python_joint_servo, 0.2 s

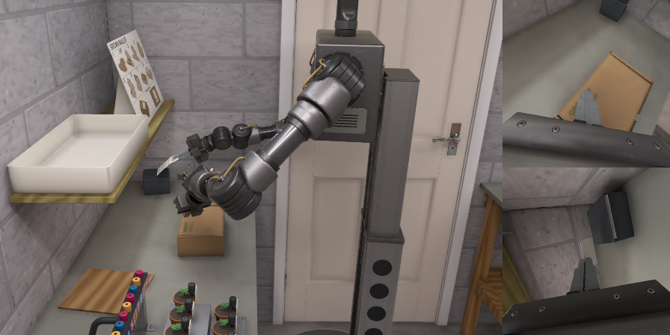R joints 15 26 -22 83 -1 -27 118, 674 -335 173, 90 4 -43, -42 -11 -90, 0. L joints 44 32 -77 94 -28 -28 62, 533 71 131, 41 -53 -74, -79 -61 0, 0. Torso joints 938. Camera 141 1475 871, 11 -92 -37, -99 -13 1
right.servo_j([0.259, 0.461, -0.390, 1.452, -0.009, -0.474, 2.059])
right.gripper.move(0.000)
left.servo_j([0.761, 0.552, -1.338, 1.637, -0.490, -0.489, 1.080])
left.gripper.move(0.000)
torso.move(0.938)

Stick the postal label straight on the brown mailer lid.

right.servo_j([0.216, 0.401, -0.453, 1.582, 0.132, -0.662, 1.972])
left.gripper.move(0.001)
